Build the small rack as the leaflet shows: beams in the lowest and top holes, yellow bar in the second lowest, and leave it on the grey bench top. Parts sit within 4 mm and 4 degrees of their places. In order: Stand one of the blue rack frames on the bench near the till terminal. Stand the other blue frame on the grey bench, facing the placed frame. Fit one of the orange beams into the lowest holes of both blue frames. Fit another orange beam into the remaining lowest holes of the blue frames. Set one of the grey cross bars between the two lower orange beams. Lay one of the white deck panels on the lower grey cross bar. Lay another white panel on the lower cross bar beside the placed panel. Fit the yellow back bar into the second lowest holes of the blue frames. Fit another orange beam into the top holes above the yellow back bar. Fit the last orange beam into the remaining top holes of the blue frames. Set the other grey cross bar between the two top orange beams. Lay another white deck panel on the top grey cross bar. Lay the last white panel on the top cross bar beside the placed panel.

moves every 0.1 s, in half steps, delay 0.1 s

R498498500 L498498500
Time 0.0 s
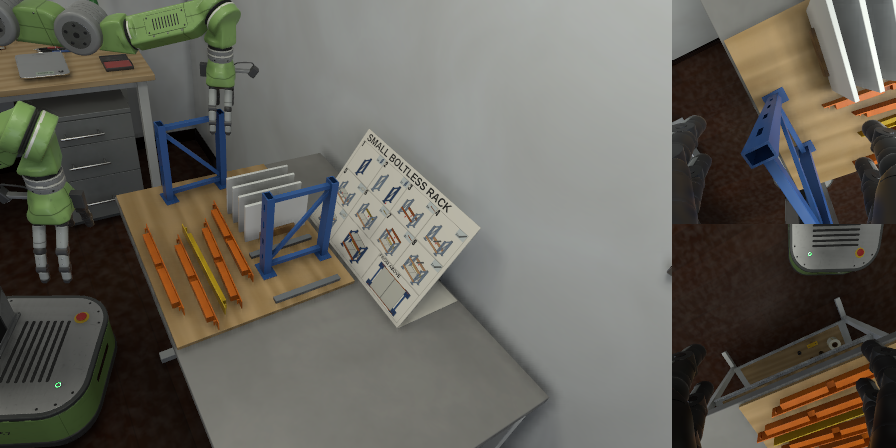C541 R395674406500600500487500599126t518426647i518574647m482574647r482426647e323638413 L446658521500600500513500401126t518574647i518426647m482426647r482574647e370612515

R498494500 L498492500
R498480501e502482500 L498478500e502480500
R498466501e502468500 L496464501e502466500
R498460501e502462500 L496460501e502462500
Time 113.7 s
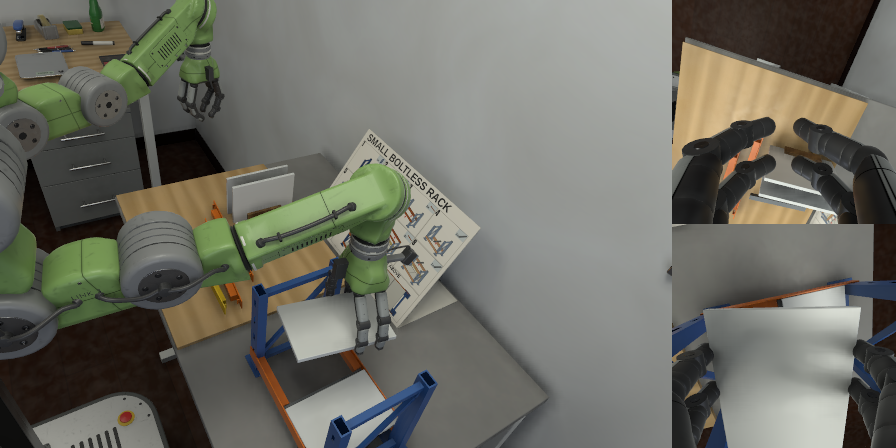C541 R531667373502599490540490409114t519435648i518564648m482564647r482435647e460616350 L433658522500600499566500575014t518515647i518485647m482485647r482515646e395623460

R478608505500478498500
R475596518500484498500
R476580523
R480562522
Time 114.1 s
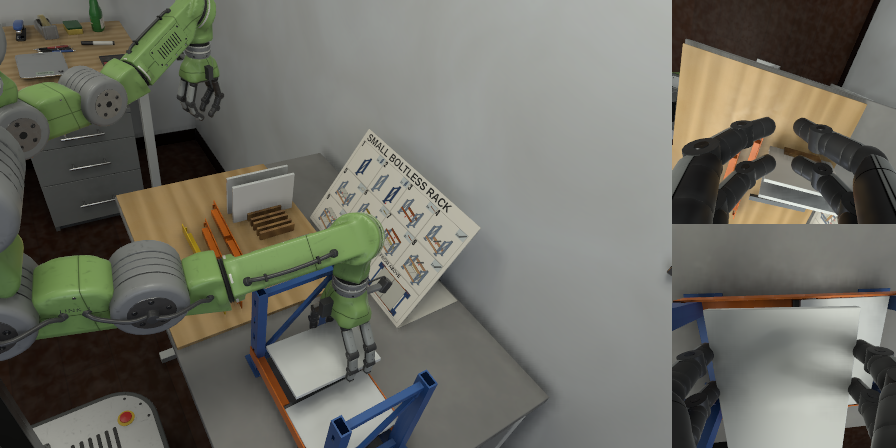C541 R527689374503599490554490416114t519435648i518564648m482564647r482435647e455628349 L433658522500600500566500575014t518515647i518485647m482485647r482515646e395623461

R484544515
R490528508
R495514503
R498504500
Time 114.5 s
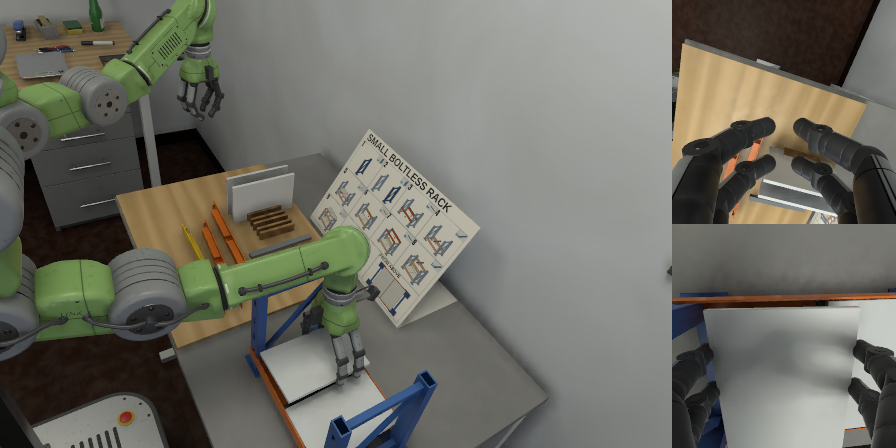C541 R525698377503599490554490416114t519435648i518564648m482564647r482435647e453633349 L433659523500600500566500575014t518515647i518485647m482485647r482515646e395623461

hold
hold
R496506501
R493516504
R492518506
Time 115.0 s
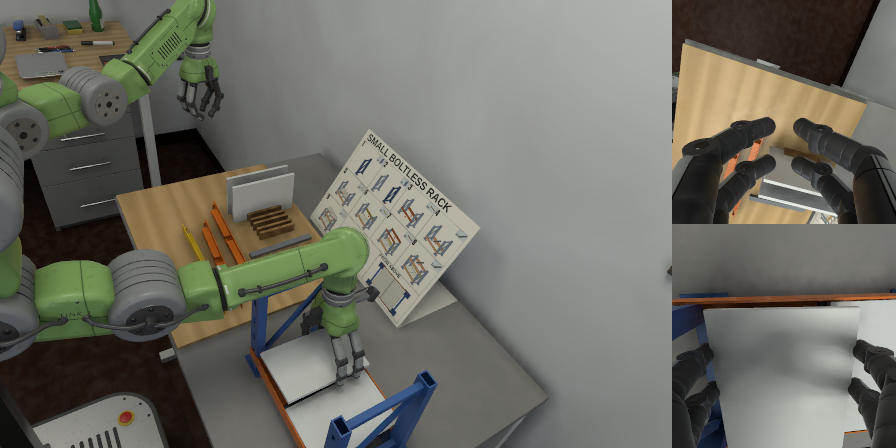C541 R525699378503599490553490416114t519435648i518564648m482564647r482435647e453634349 L433659523500600500566500575014t518515647i518485647m482485647r482515646e395623461

R494514507
R497510505
R499506504
R500504502502500499500
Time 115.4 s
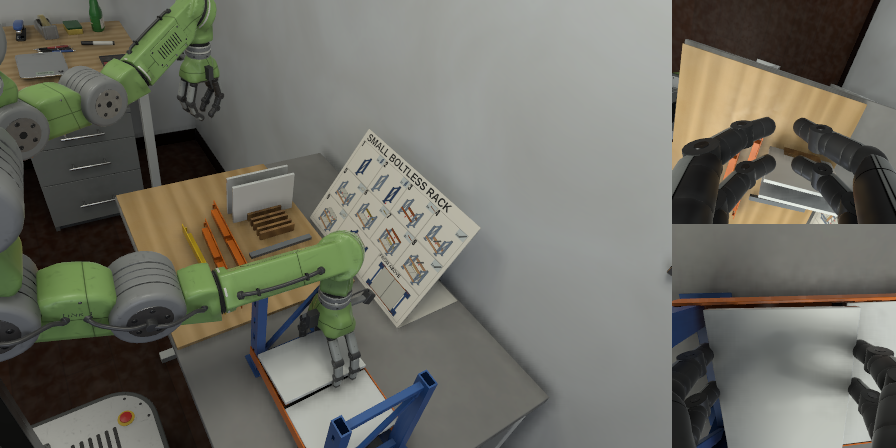C541 R524703379503599490554490416114t519435648i518564648m482564647r482435647e453635350 L433659523500600500566500575014t518515647i518485647m482485647r482515646e395623461

R498504501
R496506501503500497500
R494506499
R495502497500500498500
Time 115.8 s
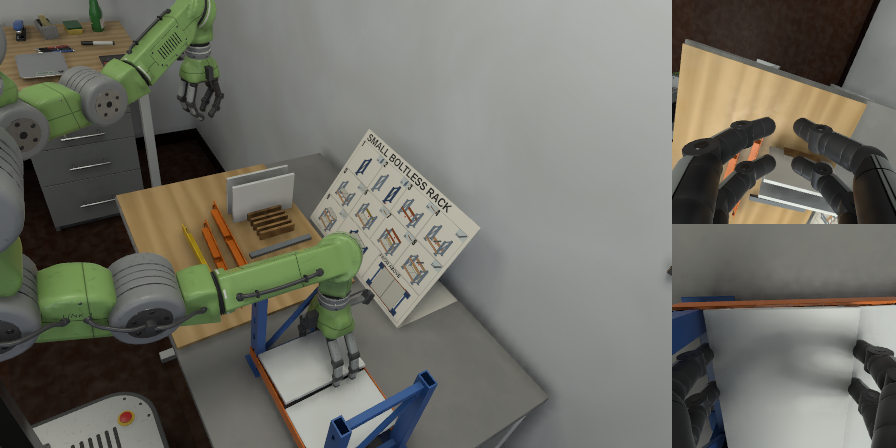C541 R524704380505600492553490416114t519435648i518564648m482564647r482435647e452636350 L433659523500600500566500575014t518515647i518485647m482485647r482515646e395623461

R499498498
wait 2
Rt500510502i500483503m500482503r500519503
Rt500501500i500500501m500500501r500500501
Rt500499500i500501500m500501500r500499500
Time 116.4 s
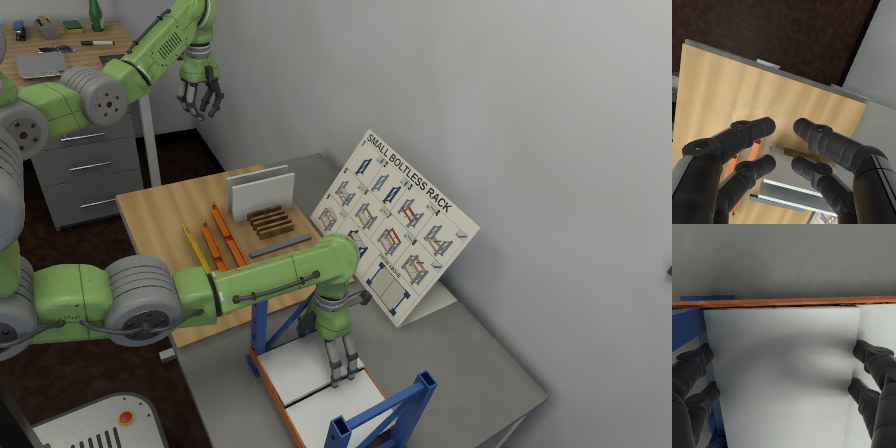C541 R523705380506600492553490416115t519434648i518565648m482565647r482434647e451637349 L433659523500600500566500575014t518515647i518485647m482485647r482515646e395623461

Rt500498500i500501500m500501500r500498500
Rt500498500i500501500m500501500r500498500
Rt500498500i500502500m500502500r500498500
Rt500498500r500498500
Rm500502500
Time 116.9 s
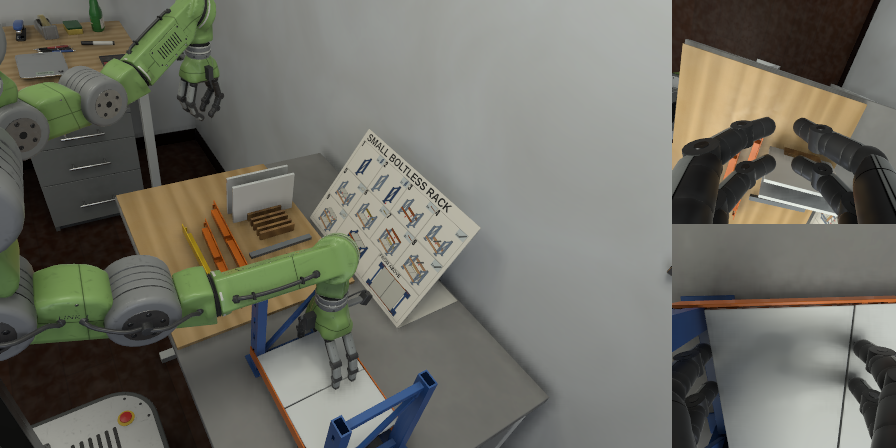C541 R523705380506599492553490416121t519431647i518568647m482568647r482431647e451637349 L433659523500600500566500575014t518515647i518485647m482485647r482515646e395623461

Ri500501500m500502500
Rt500500499i500501499
R498498500
hold
R499492498i500501500
R501486496
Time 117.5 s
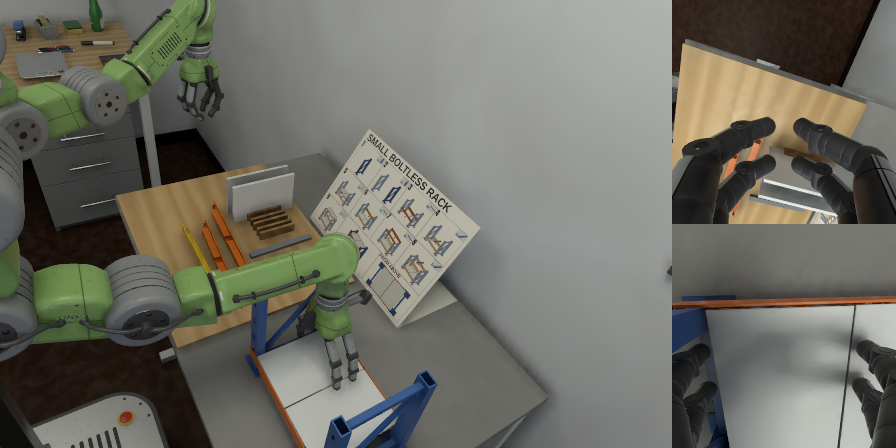C541 R523705380506599492553490416123t519430647i518569647m482570647r482430647e451637350 L433659523500600500566500575014t518515647i518485647m482485647r482515646e395623461

R502478490
R506472485
R509466482
R509462482
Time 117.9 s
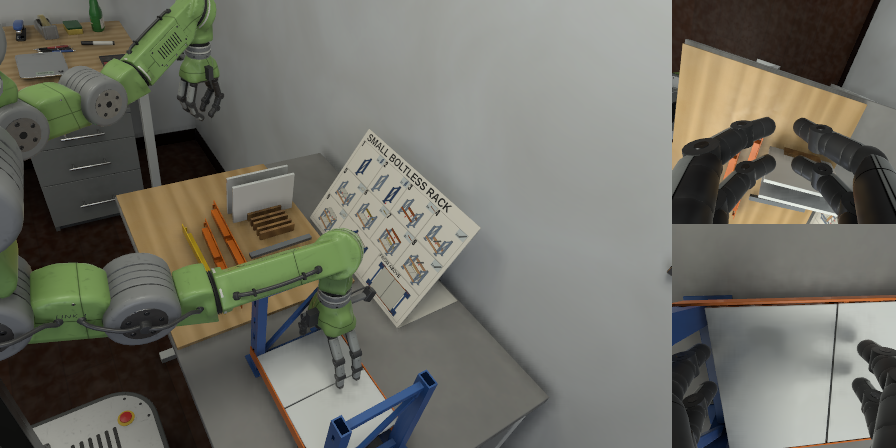C541 R524700378506600492553490416124t519430647i518570647m482570647r482430647e451635349 L433659523500600500566500575014t518515647i518485647m482485647r482515646e395623461

R508464484
R505472489
R502482492
R501490496
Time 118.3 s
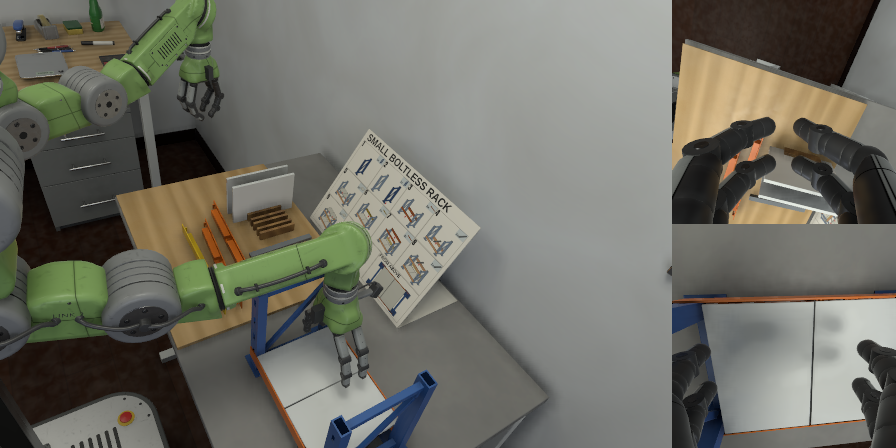C541 R526693376506600492553490416124t519430647i518570647m482570647r482430647e452632348 L433659523500600500566500575014t518515647i518485647m482485647r482515646e395623461

hold
hold
hold
R499482498500502500500t500506500i500495500m500495500r500506500
R499462496500506500500t500511500i500489500m500490500r500511500
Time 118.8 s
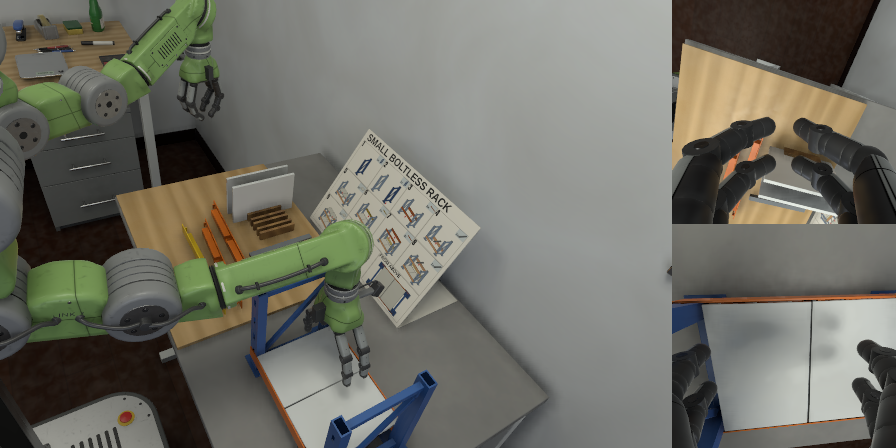C541 R526692376506599492553490416124t519430647i518570647m482570647r482430647e452632348 L433659523500600500566500575014t518515647i518485647m482485647r482515646e395623461

R499438489502510500500t500511500i500489500m500489500r500512500
R498420485502514500500t500508500i500489500m500490500r500511500
R496404483500520500500t500505500i500489500m500490500r500512500
R493400486500524502500t500504500i500489500m500490500r500512500
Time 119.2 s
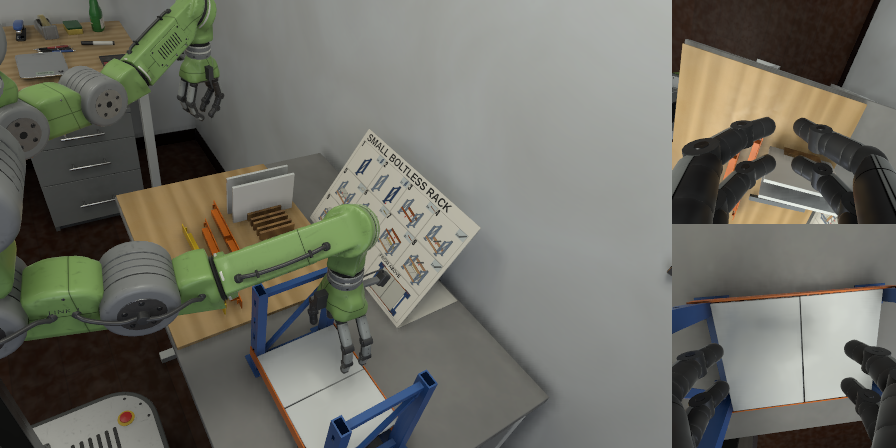C541 R526680374505600492547491412100t519442647i518558647m482558647r482443647e453627348 L433659523500600500566500575014t518515647i518485647m482485647r482515646e395623461

R486408499501528502500t500505500i500489500m500490500r500512500e511462505
R478422513501528502500t500507500i500489500m500489500r500512500e508476510
R469438531501530502500t500508500i500489500m500489500r500512500e504480516
R463450548502532500500t500509500i500488500m500489500r500512500e499476520
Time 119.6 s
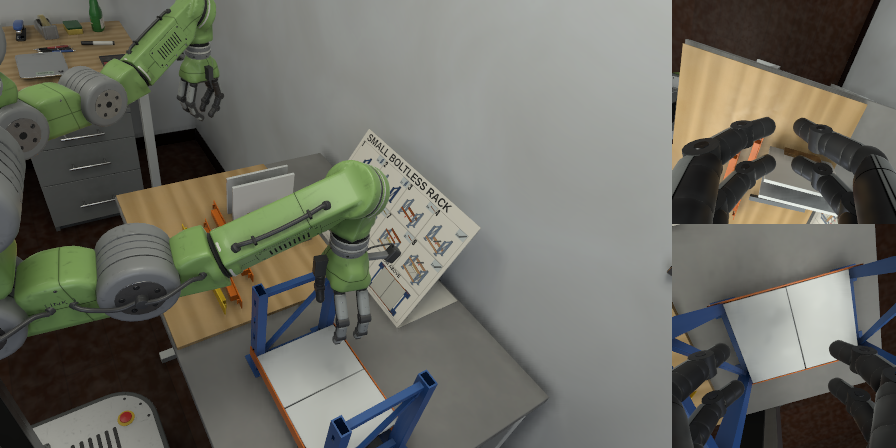C541 R523661374503600492530492405080t519449647i518545647m482546647r482457647e453620348 L433659522500600500566500575014t518515647i518485647m482485647r482515646e395623461

R451466564502534500500t500509500i500488500m500488500r500512500
R443480572502536500500t500508500i500488500m500488500r500512500
R435498578501538502500t500510500i500488500m500487500r500512500
R432512580504538501500t500512500i500487500m500487500r500512500
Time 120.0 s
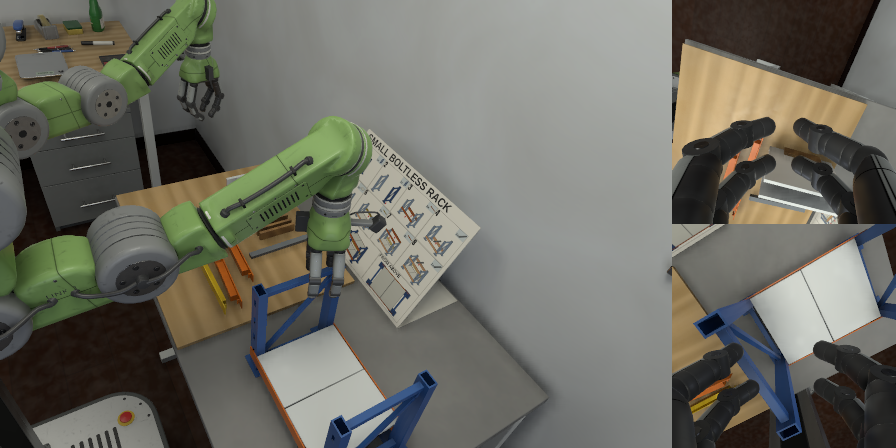C541 R514654387501600493505493400056t519460647i518531647m482533647r482471647e451616352 L433659523500600500566500575014t518515647i518485647m482485647r482515646e395623461

R429524577504536501500t500512500i500487500m500487500r500507500
R428530573504534501500t500512500i500494500m500493500r500506500
R427536570504534501500t500513500i500495500m500494500r500504500
R426542566502536500500t500502499i500496498m500495498r500504499e477536519
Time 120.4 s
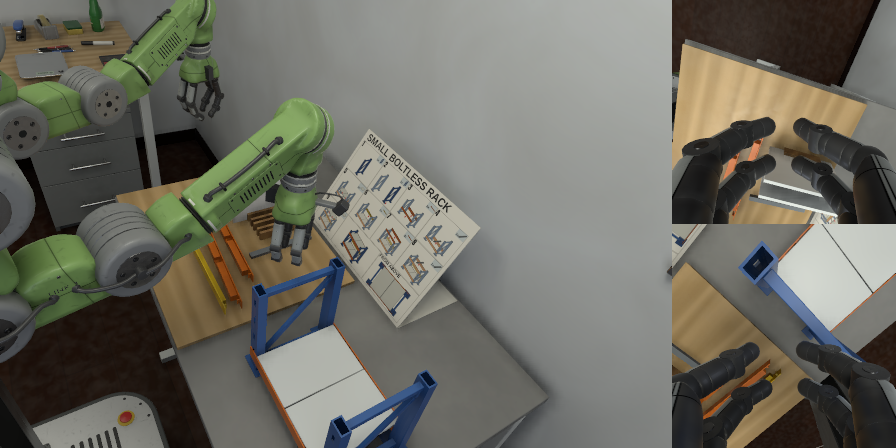C541 R499658404500600495479495402028t519474647i518517647m482519647r482482647e446621357 L433659523500600500566500575014t518515647i518485647m482485647r482515646e395623461

R425546559502536500500t500507497i500486495m500485495r500514495e476530514
R424548557504534501500t500505500i500499500m500499500r500501500
R424550555504534499500t500507499i500494498m500494498r500506498e475532510
R423554551504534499500t500511496i500487494m500487494r500513494e473526508
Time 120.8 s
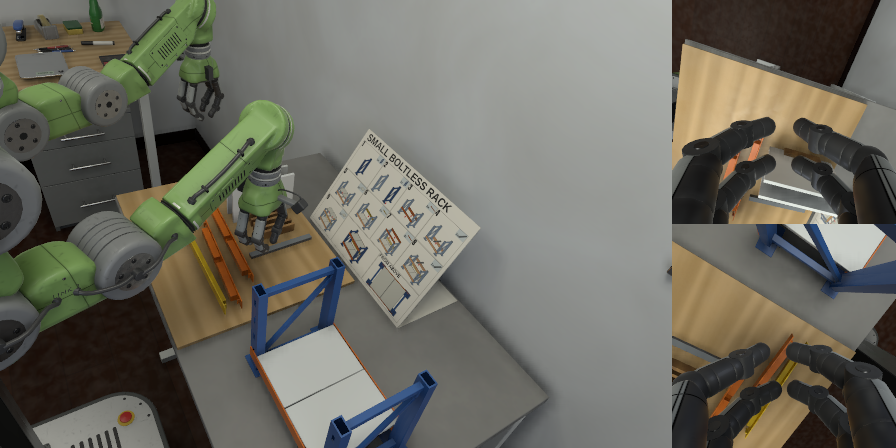C541 R483668418499600496454496411010t519483645i518509644m482509645r482491644e440628361 L432659523500600500566500575014t518515647i518485647m482485647r482515646e395623461

R422558546504534499500t500500501i500505501m500504501r500496501
R423560544504534499500r500492503
R427562543502532499500
R428564540502530500500i500505502
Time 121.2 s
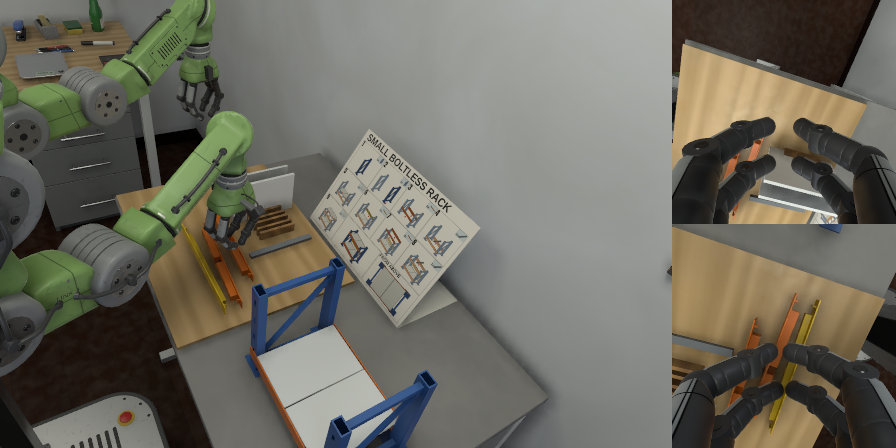C541 R466680429499600498434498425008t519487646i518510645m482511645r482489645e434636362 L432659523500600500566500575014t518515647i518485647m482485647r482515646e395623461

R436560533504528501500
R446558528504524499500
R460552519502520499500
R472544512502516500500
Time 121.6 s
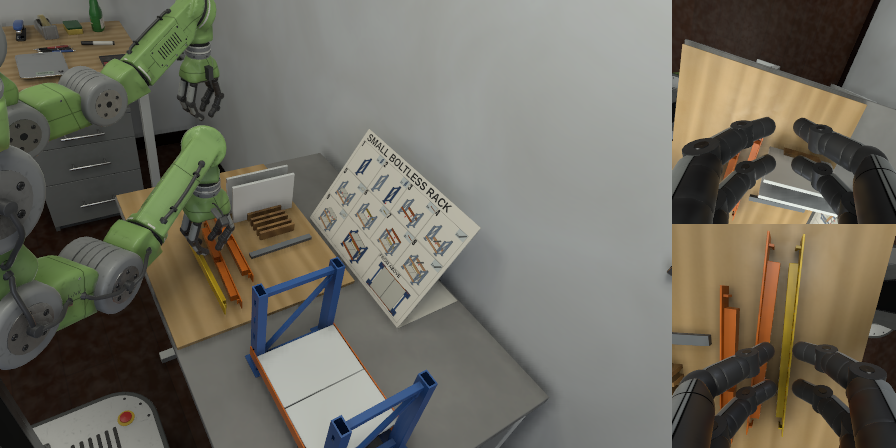C541 R452694437500600499420499439015t519485647i518515647m482514646r482485647e430644365 L433659523500600500566500575014t518515647i518485647m482485647r482515646e395623461

R484534504502510500500
R494524500502506499500
R498512500
R499504498
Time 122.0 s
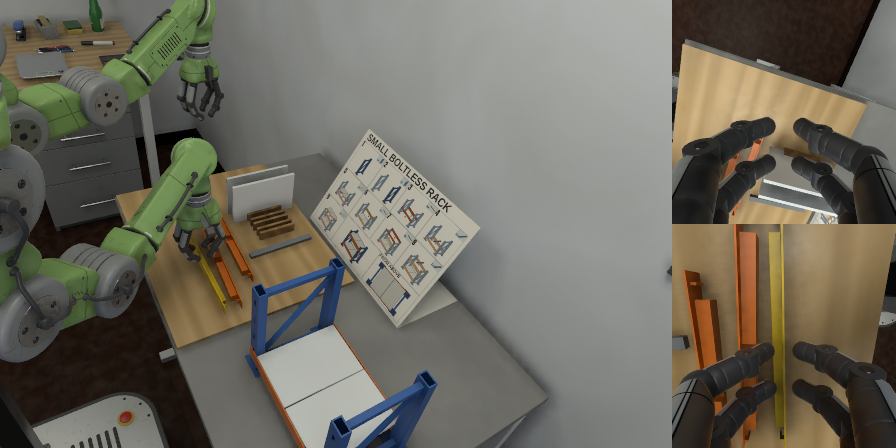C541 R448702439500600500416500447015t519485647i518515647m482514646r482485647e429648365 L433659523500600500566500575014t518515647i518485647m482485647r482515646e395623461

hold
hold
R501510496
R499524496500502502500
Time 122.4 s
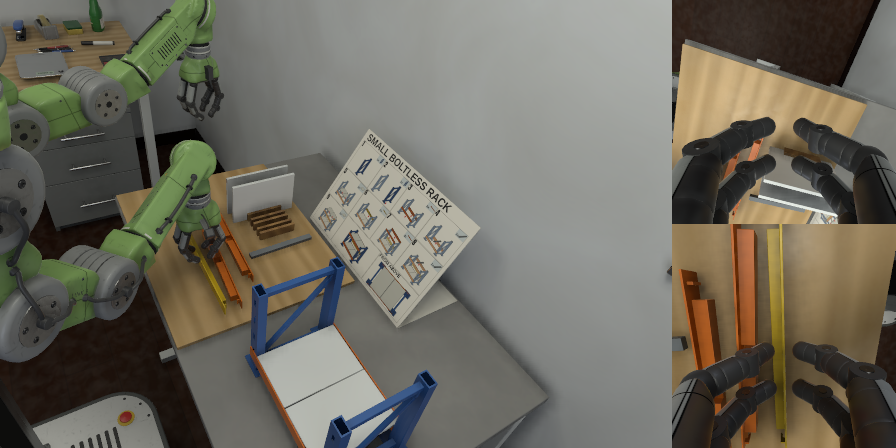C541 R448703439500600500415500447015t519485647i518515647m482514646r482485647e429648365 L432659523500600500566500575014t518515647i518485647m482485647r482515646e395623461

R499530498
R500528498
R499524498
R499520498
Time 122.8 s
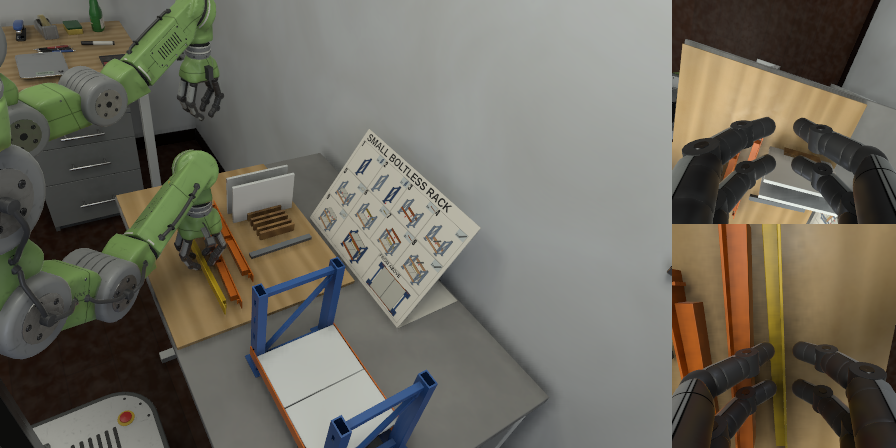C541 R448709439499600499415499448015t519485647i518515647m482514646r482485647e429650365 L433659523500600500566500575014t518515647i518485647m482485647r482515646e395623461

R499512498
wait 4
R501500496
hold
hold
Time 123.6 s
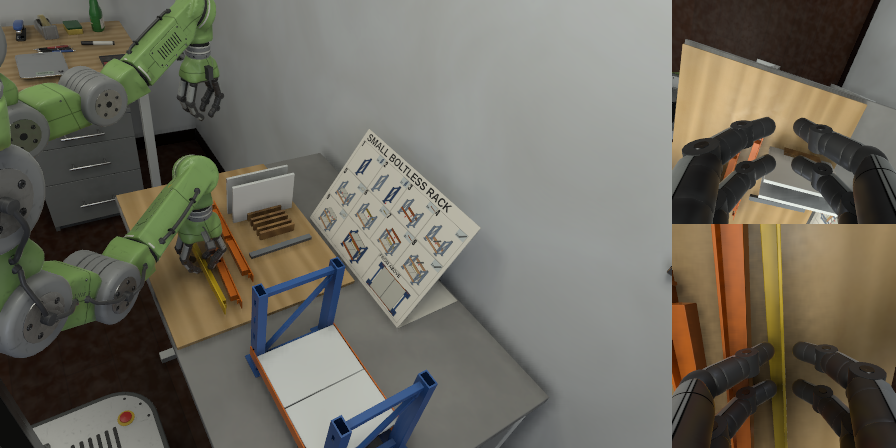C541 R448711439499600500415499448015t519485647i518515647m482514646r482486646e429651364 L432659523500600500566500575014t518515647i518485647m482485647r482515646e395623461

Rr500499501
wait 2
Rt500506500i500495500m500496500r500504500
Rr500505500
Rt500506500i500495500m500496500r500505500
Rt500501500i500495500m500496500r500505500
Ri500495500m500496500r500505500
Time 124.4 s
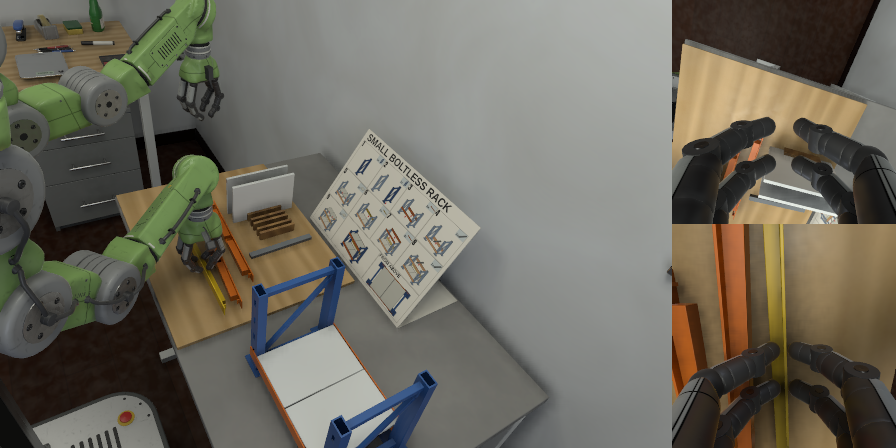C541 R448711439500600500415499448006t519490647i518511647m482511646r482490646e429651364 L433659523500600500566500575014t518515647i518485647m482485647r482515646e395623461

Ri500499500m500495500r500505500
Rt500506497i500493497m500495498r500505498
Rt500516493i500481490m500482491r500517491
Rt500524487i500469481m500471482r500528482
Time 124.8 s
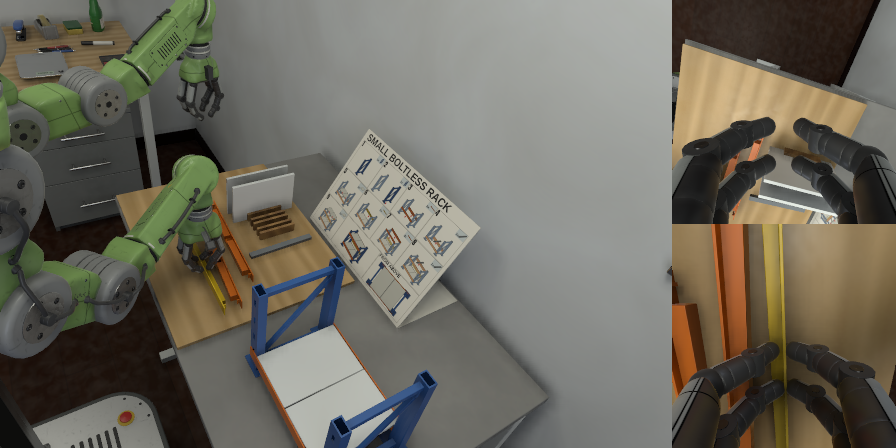C541 R448711439499600500415499448004t519489647i518509647m482509647r482493647e429651364 L432659523500600500566500575014t518515647i518485647m482485647r482515646e395623461

Rt500527484i500467478m500468479r500530479
Rt500526485i500469480m500470481r500530480
Rm500471482
Ri500470481
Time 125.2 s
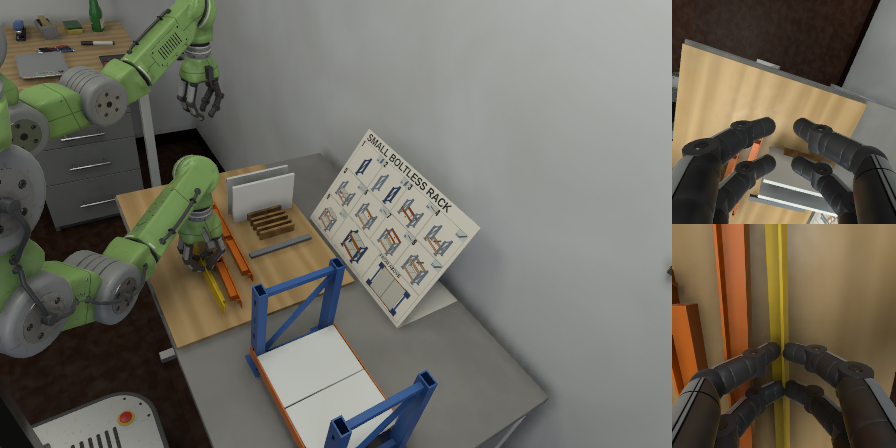C541 R449711439499600500415500448000t519490647i518506645m482506645r482494645e429651364 L433659523500600500566500575014t518515647i518485647m482485647r482515646e395623461

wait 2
Rt500514493i500484492m500485492r500517491
Rt500499500i500499500m500499500r500501500
Ri500501500m500501500r500499500
Rt500498500i500501500m500501500r500499500
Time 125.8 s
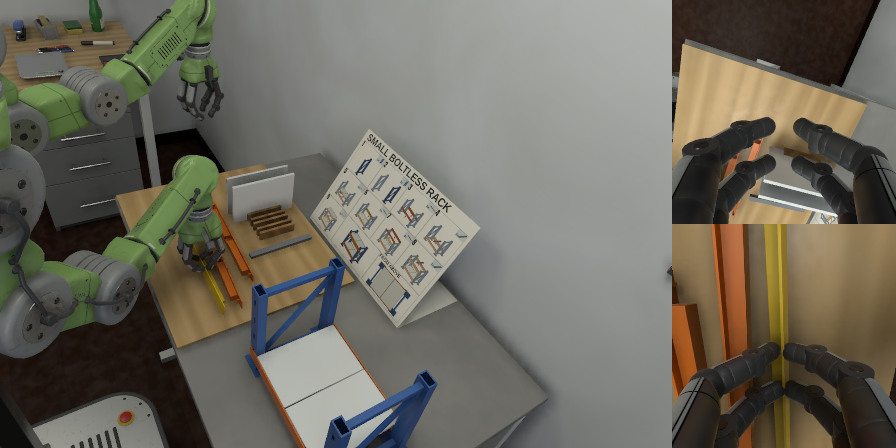C541 R448711439499600500415499448001t519490647i518507645m482507645r482493646e429651364 L433659523500600500566500575014t518515647i518485647m482485647r482515646e395623461

Rt500498500i500502500m500502500r500499500
Rt500497500i500502500m500502500r500498500
Rt500496500i500505500m500505500r500494500
Rt500497500i500506501m500506501r500492501
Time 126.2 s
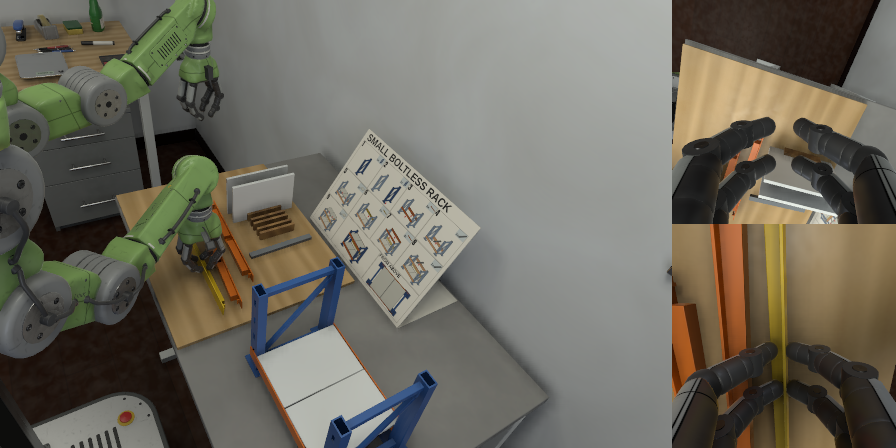C541 R448711439499600500415499448007t519487647i518510646m482510646r482492646e429651364 L432659523500600500566500575014t518515647i518485647m482485647r482515646e395623461

Rt500499500i500504501r500491501
Rr500494501
Rm500501500r500499500
Rr500502500
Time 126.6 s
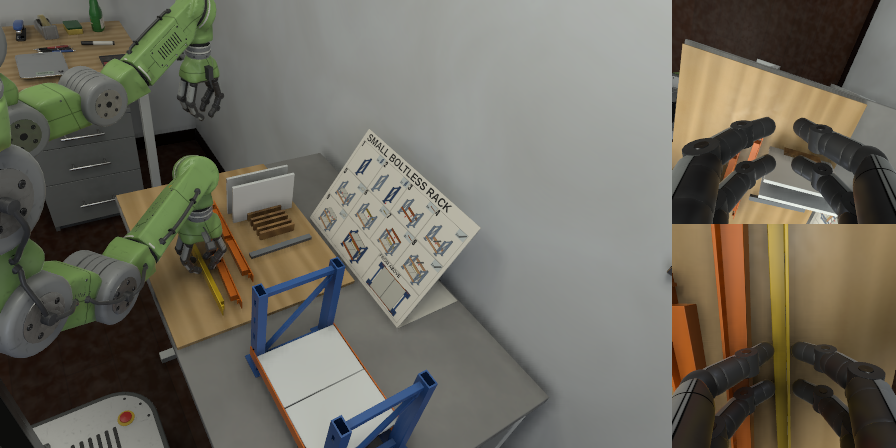C541 R448711439499600500415499448014t519485647i518515647m482515646r482483646e429651364 L433659523500600500566500575014t518515647i518485647m482485647r482515646e395623461

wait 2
R499482498
R499462498
R497446495
R495444495
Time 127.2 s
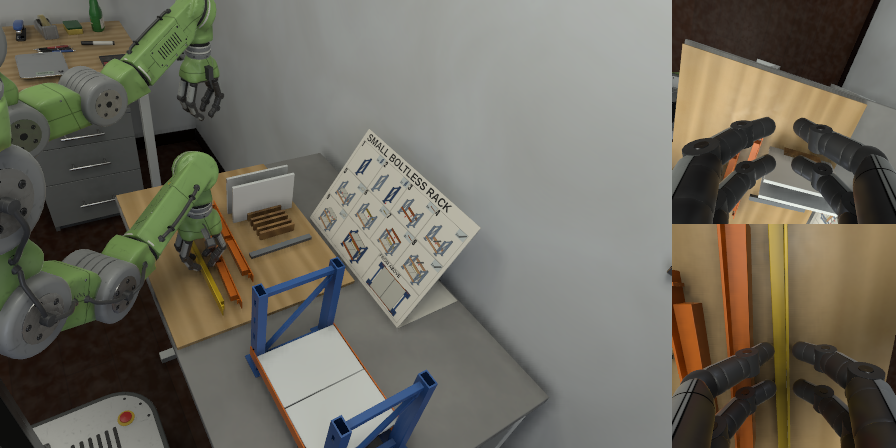C541 R448707439499600500415499448014t519485647i518515647m482515646r482485646e429650364 L433659523500600500566500575014t518515647i518485647m482485647r482515646e395623461

R495472497
R497504497
R499512498
R500504498
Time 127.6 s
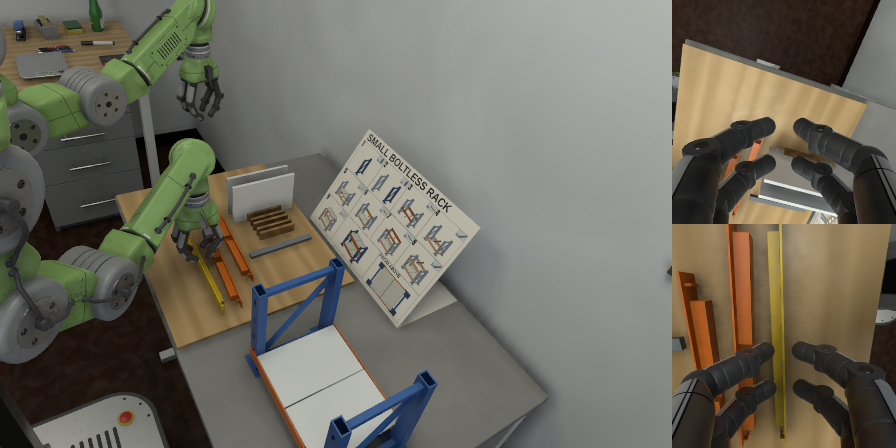C541 R447702439500600500415499447014t519485647i518515647m482515646r482485646e429648364 L432659523500600500566500575014t518515647i518485647m482485647r482515646e395623461

hold
R499500496
hold
hold
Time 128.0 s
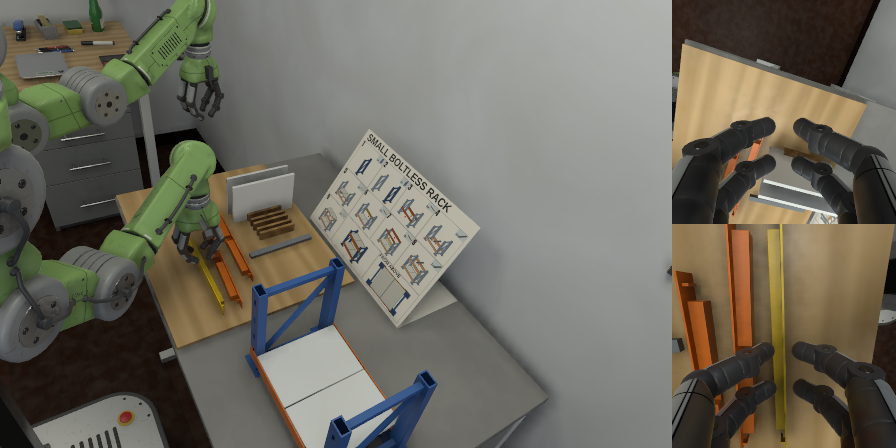C541 R448702439499600500415499448014t519485647i518515647m482515646r482485646e429648364 L433659523500600500566500575014t518515647i518485647m482485647r482515646e395623461

R500512498502500499500
R500524498
R499530498
R499530498
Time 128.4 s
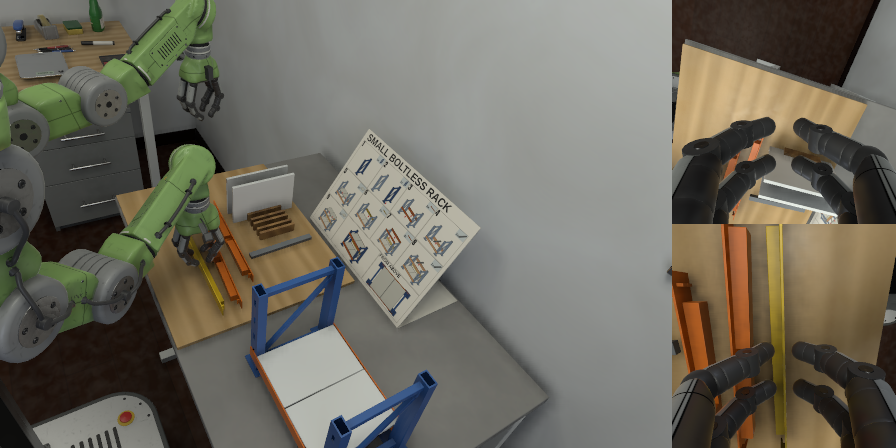C541 R448705438500600500415500448014t519485647i518515647m482515646r482485646e428650364 L432659523500600500566500575014t518515647i518485647m482485647r482515646e395623461

R499528498
R499520498
R499510498
hold
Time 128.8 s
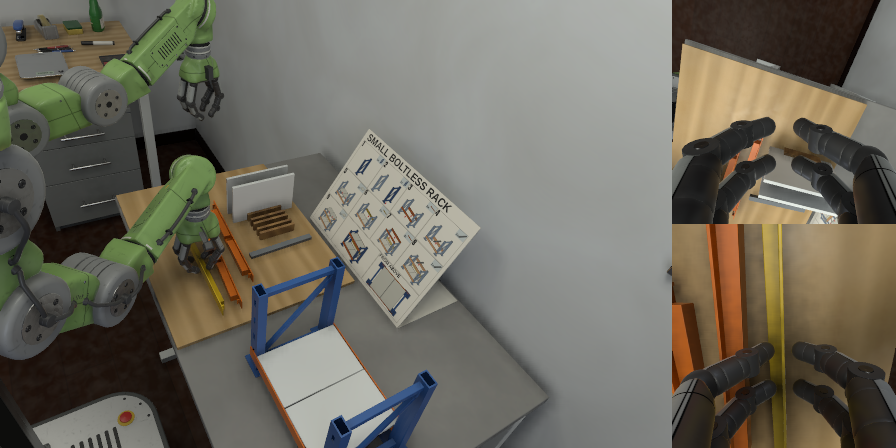C541 R447711439500600500415500448014t519485647i518515647m482515646r482485646e428651363 L433659523500600500566500575014t518515647i518485647m482485647r482515646e395623461

hold
Rt500506500i500495500m500496501r500504501
hold
Rt500506500i500495500m500495500
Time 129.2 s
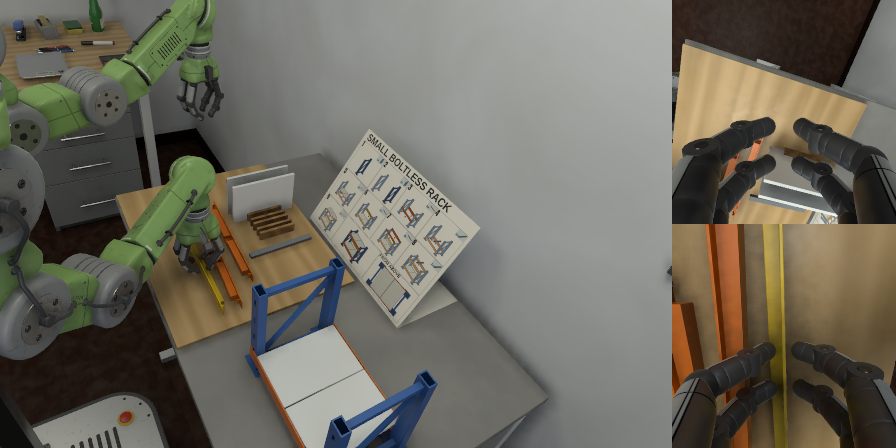C541 R448711439500600501415501448009t519488647i518513647m482514647r482487646e428651363 L432659523500600500566500575014t518515647i518485647m482485647r482515646e395623461

Rt500504500i500494500m500494500r500505500
Rt500501499i500494500m500494500r500505500
Ri500499500m500494500r500505500
Rt500504499i500497499m500498499
